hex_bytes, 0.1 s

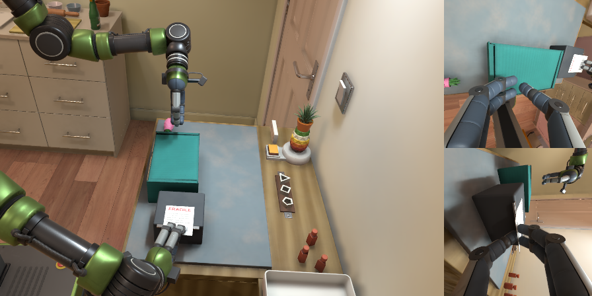R -47 683 513, 26 20 95, 0 -98 20, 0, tips 0 -7 145, 12 7 146, -12 7 146. L -79 604 855, 4 91 -40, 2 -40 -91, 2, tips 0 10 146, 12 -9 147, -12 -9 146. Base. Camera 1624, 5 63 77, 100 -8 0

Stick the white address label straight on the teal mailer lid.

800800800800800800FF9800800800800800800800800800800800800800800800FA9800800800800800800800800800800800800
